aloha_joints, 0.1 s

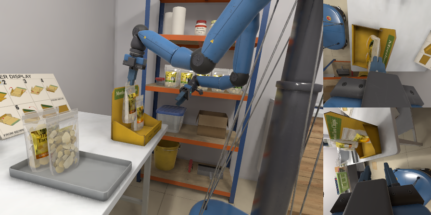R joints 42 -8 97 53 -98 -28, 397 -268 902, 42 68 -60, 0 -66 -75, 40. L joints -19 26 91 -4 -107 107, 582 57 1021, 17 0 -99, 99 -2 17, 2. Torso joints 781. Base. Camera 235 842 1092, 23 -95 -21, -97 -25 8
[-0.331, 0.446, 1.584, -0.061, -1.869, 1.863, 0.02, 0.741, -0.141, 1.686, 0.919, -1.706, -0.486, 0.43, 0.781, 0.000, 0.000, 0.000]

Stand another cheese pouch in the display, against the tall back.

[-0.325, 0.418, 1.515, -0.052, -1.764, 1.857, 0.00, 0.741, -0.141, 1.687, 0.919, -1.706, -0.486, 0.43, 0.781, 0.000, 0.000, 0.000]
